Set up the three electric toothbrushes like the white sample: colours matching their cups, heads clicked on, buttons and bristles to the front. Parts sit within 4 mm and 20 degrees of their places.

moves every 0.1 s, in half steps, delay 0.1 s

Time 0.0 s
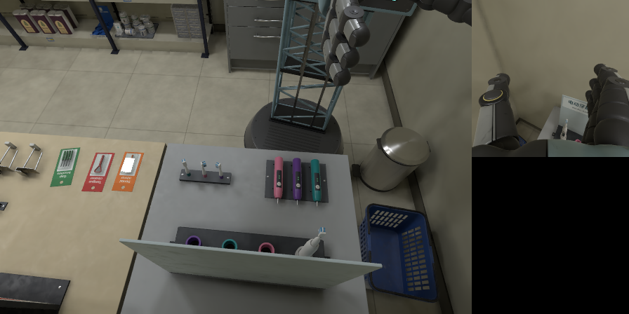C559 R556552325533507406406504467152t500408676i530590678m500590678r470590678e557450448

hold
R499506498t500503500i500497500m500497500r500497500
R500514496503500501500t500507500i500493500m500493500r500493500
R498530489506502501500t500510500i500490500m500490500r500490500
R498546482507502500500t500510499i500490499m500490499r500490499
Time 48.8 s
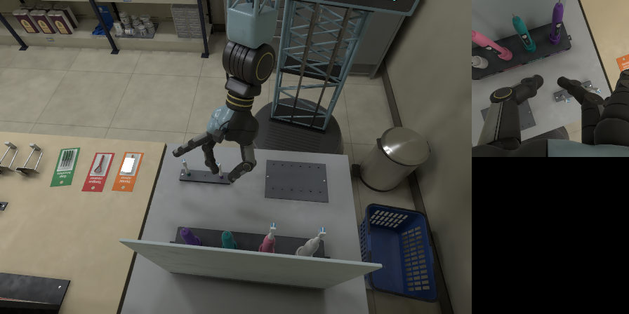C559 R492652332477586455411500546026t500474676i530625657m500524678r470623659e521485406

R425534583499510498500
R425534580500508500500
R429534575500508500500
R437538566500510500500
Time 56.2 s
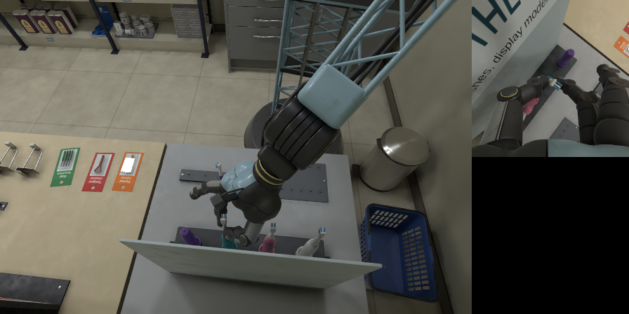C559 R495643294456587477451498587004t500486675i530595677m500513677r470595677e593510370

R500508500
R500504500
hold
hold
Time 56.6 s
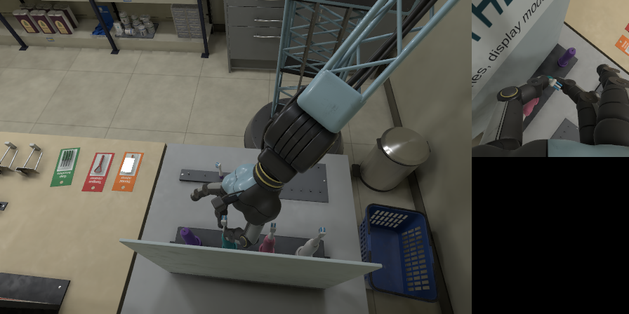C559 R496645294456587477451498587004t500486675i530595677m500513677r470595677e593511369

hold
R498506501
R498514501
R500526500
R500532500
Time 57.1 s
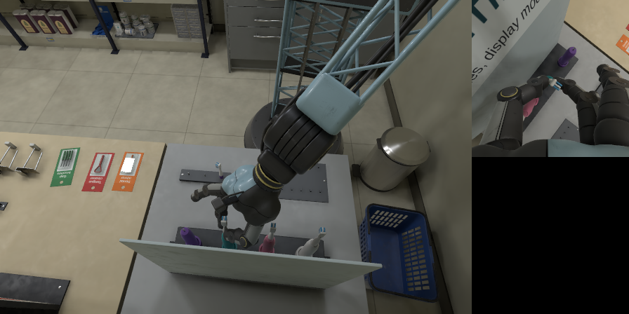C559 R495646294456587477451498587004t500486675i530595677m500513677r470595677e592512369

R501536502
R499538503
R499538503
R499534503
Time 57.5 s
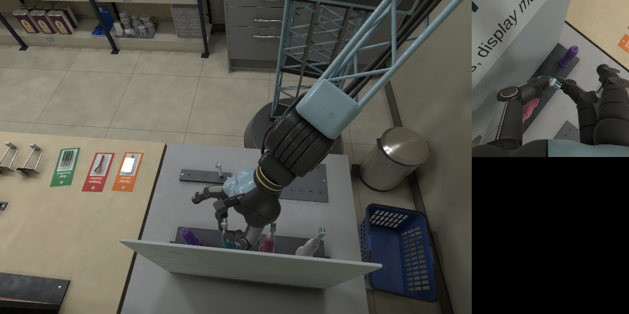C559 R495648293455586476451499587004t500487674i530595677m500514677r470595677e592514368

R500522504
R500508504
R499498503
R498490501
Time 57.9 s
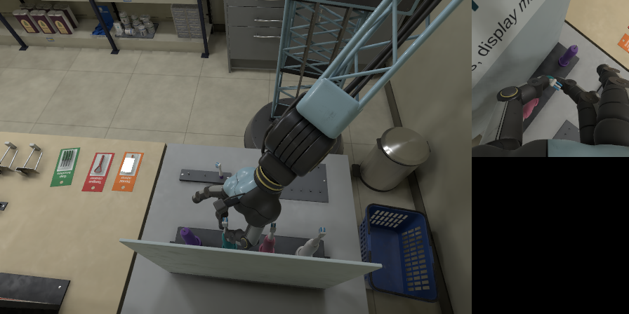C559 R496648294456587477451498587004t500487674i530595677m500514677r470595677e592513368

R497490499
hold
hold
hold
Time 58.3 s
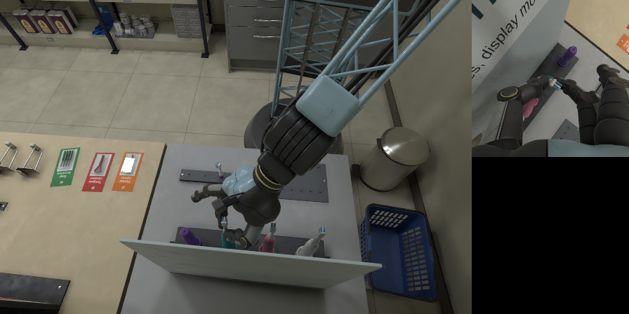C559 R495647294456587477451498587004t500486674i530595677m500514677r470595677e592513368

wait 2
R501502502
R501506502t500521489m500467482
Rt500507497m500488495
R500500500t500499500m500499500
